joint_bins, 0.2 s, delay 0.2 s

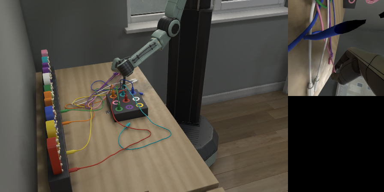R joints 33 17 55 -57 -110 53, 253 -320 51, -83 22 -51, -28 -96 5, 0, tips 19 42 149, 22 70 151, 8 54 76, -14 51 68. Torso joints 767. Base. Camera 1710 186 840, -82 -22 -53, -26 97 -1

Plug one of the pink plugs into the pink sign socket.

122 116 163 114 130 88 0 129 130 127 129 125 127 128 128 128 128 128 128 128 128 128 128
